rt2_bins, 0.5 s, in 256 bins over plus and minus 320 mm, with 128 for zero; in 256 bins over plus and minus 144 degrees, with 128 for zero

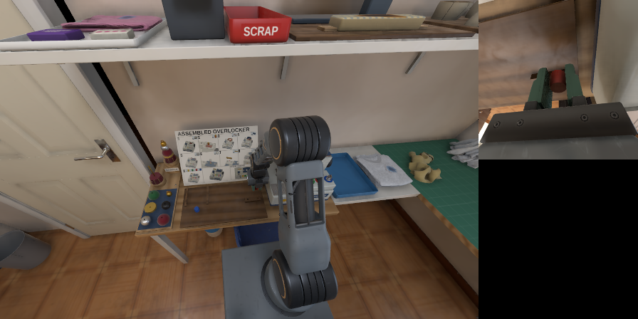R 451 7 73, 0 0 -100, -3 -100 0, 22. Base. Camera 19 155 749, 68 -10 -73, -14 -99 0

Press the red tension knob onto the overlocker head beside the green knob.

0 124 103 171 128 128 128 255 128 128 128
